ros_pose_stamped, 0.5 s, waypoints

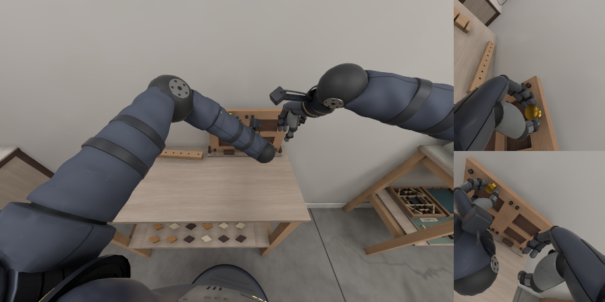R 532 -87 302, 1 0 -100, 98 22 1, 32, tips 15 24 124, 24 70 125, 6 70 126, -10 40 66, -22 39 60. L 645 114 249, 98 22 -1, 21 -96 19, 21, tips 15 -27 124, 24 -63 125, 6 -63 126, -10 -43 56, -22 -42 51. Base. Head 12 47. Camera 128 17 617, 67 14 -73, 21 -98 0
right_pose: {position: {x: 0.5323, y: -0.0869, z: 0.3018}, orientation: {x: 0.624, y: 0.781, z: 0.002, w: 0.002}}
right_gripper: {position: 0.0316}
right_thumb: {thumb_x: 0.0147, thumb_y: 0.0236, thumb_z: 0.1244}
right_index: {index_x: 0.0236, index_y: 0.0702, index_z: 0.1253}
right_middle: {middle_x: 0.0060, middle_y: 0.0702, middle_z: 0.1255}
right_ring: {ring_x: -0.0100, ring_y: 0.0400, ring_z: 0.0658}
right_little: {little_x: -0.0216, little_y: 0.0386, little_z: 0.0595}
left_pose: {position: {x: 0.6445, y: 0.1143, z: 0.2493}, orientation: {x: -0.695, y: -0.144, z: -0.705, w: 0.009}}
left_gripper: {position: 0.0215}
left_thumb: {thumb_x: 0.0147, thumb_y: -0.0270, thumb_z: 0.1240}
left_index: {index_x: 0.0239, index_y: -0.0635, index_z: 0.1251}
left_middle: {middle_x: 0.0059, middle_y: -0.0635, middle_z: 0.1256}
left_ring: {ring_x: -0.0103, ring_y: -0.0432, ring_z: 0.0559}
left_little: {little_x: -0.0219, little_y: -0.0417, little_z: 0.0507}
base: {forward: 0.0000, left: 0.0000, turn_left: 0.000}
head: {pan: 0.209, tilt: 0.821}

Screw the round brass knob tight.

right_pose: {position: {x: 0.5316, y: -0.0865, z: 0.3022}, orientation: {x: 0.624, y: 0.781, z: 0.002, w: 0.002}}
right_gripper: {position: 0.0317}
right_thumb: {thumb_x: 0.0148, thumb_y: 0.0243, thumb_z: 0.1245}
right_index: {index_x: 0.0245, index_y: 0.0703, index_z: 0.1252}
right_ring: {ring_x: -0.0101, ring_y: 0.0400, ring_z: 0.0655}
right_little: {little_x: -0.0214, little_y: 0.0386, little_z: 0.0595}
left_pose: {position: {x: 0.6444, y: 0.1139, z: 0.2490}, orientation: {x: -0.649, y: -0.281, z: -0.694, w: -0.134}}
left_gripper: {position: 0.0296}
left_thumb: {thumb_x: 0.0145, thumb_y: -0.0222, thumb_z: 0.1242}
left_index: {index_x: 0.0241, index_y: -0.0684, index_z: 0.1253}
left_middle: {middle_x: 0.0060, middle_y: -0.0679, middle_z: 0.1261}
left_ring: {ring_x: -0.0107, ring_y: -0.0426, ring_z: 0.0557}
left_little: {little_x: -0.0213, little_y: -0.0413, little_z: 0.0510}
base: {forward: 0.0000, left: 0.0001, turn_left: -0.001}
head: {pan: 0.211, tilt: 0.820}
